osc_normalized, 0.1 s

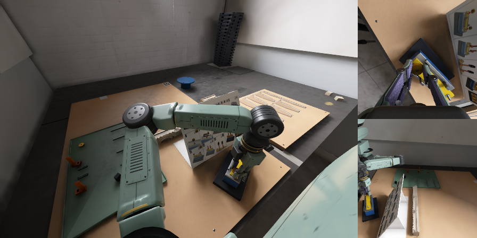R 329 -369 125, 1 0 -100, 92 -38 1, 24. Base. Camera 230 -45 577, 67 -41 -62, -52 -86 0

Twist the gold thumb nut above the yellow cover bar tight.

[0.000, 0.000, 0.000, 0.006, 0.002, -0.356, 0.78, 0.000, 0.000, 0.000]
